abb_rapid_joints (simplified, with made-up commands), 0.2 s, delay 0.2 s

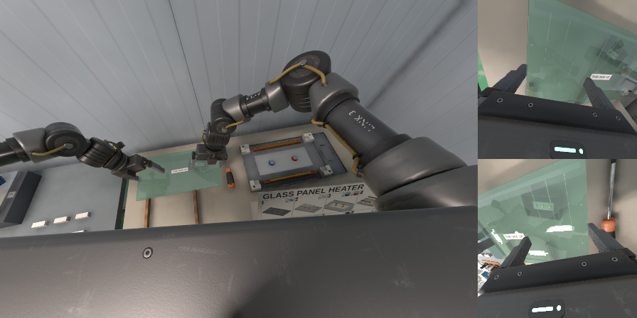R joints 86 -8 -120 84 -42 0 -5, 449 114 933, -4 33 -94, 12 -94 -33, 110. L joints 74 65 -103 111 -52 -3 -41, 416 354 933, 4 -32 -95, 13 -94 33, 110. Torso joints 873. Base. Camera 118 -2 1551, 49 -3 -87, -6 -100 0
T_ROB_R: MoveAbsJ [86.0,-7.6,-119.5,84.3,-41.6,0.5,-5.0], v10, fine, tool0;
T_ROB_R: g_MoveTo 110.0;
T_ROB_L: MoveAbsJ [74.4,65.0,-103.2,110.8,-51.9,-3.0,-41.4], v10, fine, tool0;
T_ROB_L: g_MoveTo 110.0;
Set_torso [872.9];
Set_base [0.0,0.0,0.0];

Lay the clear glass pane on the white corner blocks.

T_ROB_R: MoveAbsJ [86.8,-1.8,-119.6,89.7,-40.3,-1.0,-6.7], v150, fine, tool0;
T_ROB_R: g_MoveTo 109.6;
T_ROB_L: MoveAbsJ [74.0,60.3,-101.9,113.5,-52.1,-6.3,-35.2], v150, fine, tool0;
